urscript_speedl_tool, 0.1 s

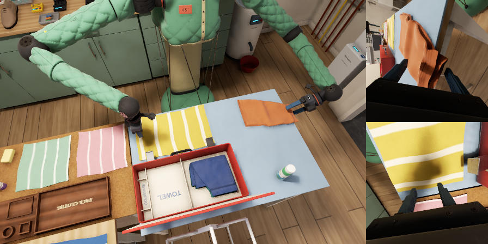R -242 924 470, 0 100 0, 23 0 -97, 51. L 567 1003 619, -81 57 -14, 57 82 10, 92. Base. Camera 1836, -3 87 49, 100 3 0

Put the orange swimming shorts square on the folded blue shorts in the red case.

speedl(in_tool([0.000, 0.000, 0.000, 0.00, 0.00, 0.00]), a=5) # right
rq_move(136) # right
speedl(in_tool([0.005, -0.003, -0.005, 0.00, 0.00, 0.00]), a=5) # left
rq_move(84) # left
set_base([0.000, 0.000, 0.00])
